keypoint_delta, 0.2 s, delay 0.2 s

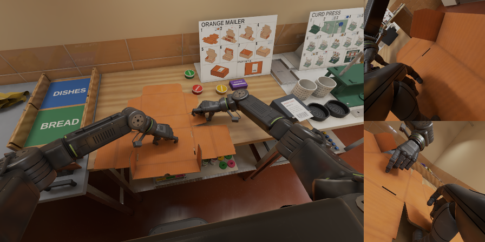R 79 605 453, -45 89 -3, -89 -45 7, 32, tips 13 9 91, 13 70 92, 5 37 63, -8 34 55, -18 33 50. L -67 614 328, 0 100 0, -99 0 -12, 44, tips 12 -1 99, 12 -78 100, 5 -37 63, -8 -33 55, -18 -32 50. Base. Head -10 54. Camera 624, 0 81 59, 100 0 0

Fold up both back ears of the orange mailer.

R474463497503503502495498497t500500500i500500500m500500500r500500500l500500500 L498508500506500500497499499t501500500i500500500m500500500r500500499l500500500 B500500500
